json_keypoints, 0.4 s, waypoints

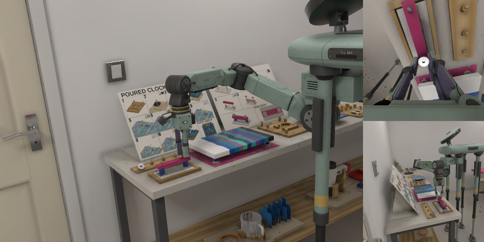R 454 455 71, 0 0 -100, 97 -26 0, 23. Base. Camera -660 1100 539, 83 -48 -26, -52 -85 -9
{"arm": {"points": [453.7, 455.0, 191.3, 432.8, 460.6, 71.3, 474.5, 449.3, 71.3]}, "base": [0.0, 0.0, 0.000]}

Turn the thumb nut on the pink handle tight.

{"arm": {"points": [454.2, 455.1, 191.0, 446.1, 473.4, 71.0, 462.1, 437.0, 71.0]}}
